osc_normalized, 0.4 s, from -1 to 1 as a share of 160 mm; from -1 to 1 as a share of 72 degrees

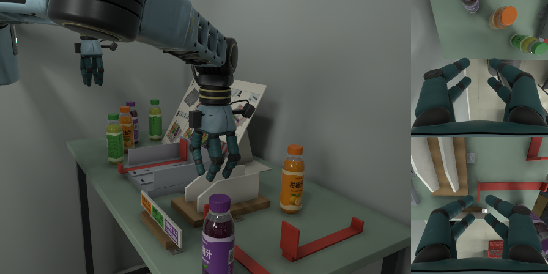R 433 -321 143, 0 0 -100, 1 -100 0, 18, tips 19 -17 131, 19 17 131, -19 17 131, -19 -17 131. L 362 352 248, 0 0 -100, 0 -100 0, 30, tips 19 23 131, 19 -23 131, -19 -23 131, -19 23 131. Base. Camera 83 -885 397, 49 83 -27, 86 -50 1

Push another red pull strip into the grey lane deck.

[0.004, 0.008, -0.205, 0.000, 0.000, 0.000, 0.69, 0.000, 0.000, 0.000, 0.000, 0.000, 0.000, 0.000, 0.000, 0.000, 0.000, 0.000, 0.000, 0.000, 0.000, 0.000, 0.000, 0.000, 0.000, 0.46, 0.000, 0.000, 0.000, 0.000, 0.000, 0.000, 0.000, 0.000, 0.000, 0.000, 0.000, 0.000, 0.000, 0.000, 0.000]
